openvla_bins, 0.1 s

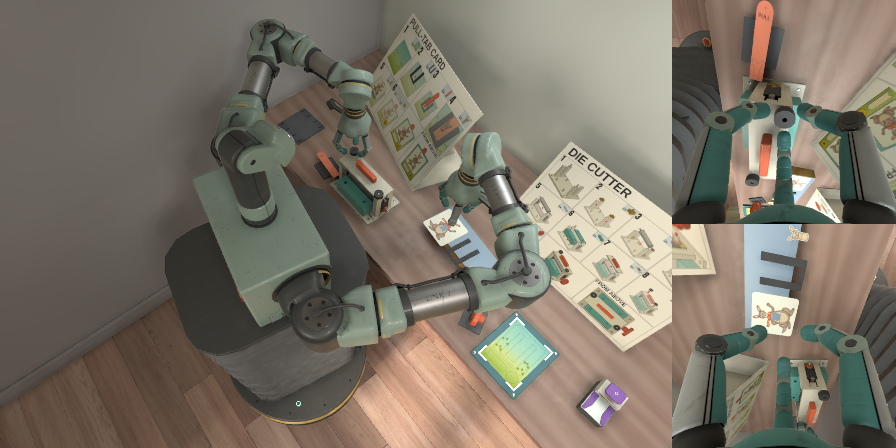R 308 -35 1096, 1 49 87, -99 13 -6, 44, tips 0 -30 146, 26 15 147, -26 15 147. L 52 -224 1245, 2 49 87, 24 -85 47, 36, tips 0 26 146, 23 -13 147, -23 -13 147. Base. Camera 1110, -1 -49 -87

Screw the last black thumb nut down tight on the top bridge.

128 128 128 128 128 128 79 128 128 128 128 128 128 128 128 128 128 128 128 127 107 91 65 128 128 128 128 128 128 128 128 128 128 128 128
